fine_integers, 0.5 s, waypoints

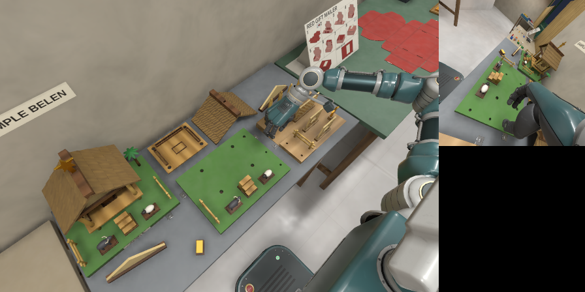R 450 -272 170, 3 1 -100, 12 99 1, 30, tips 15 24 124, 24 69 125, 6 70 125, -10 40 66, -21 38 60. Base. Camera 213 198 897, 39 -33 -86, -67 -74 -2
45014,-27178,17031,1906,31067,188,3041,1506,2386,12435,2356,6899,12486,636,6957,12521,-994,4006,6582,-2131,3848,5951,0,0,0

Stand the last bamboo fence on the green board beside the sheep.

39005,-40930,9473,55,31400,18,2997,1516,2379,12430,2354,6902,12484,633,6898,12520,-997,4009,6600,-2102,3849,5950,-18,9,1
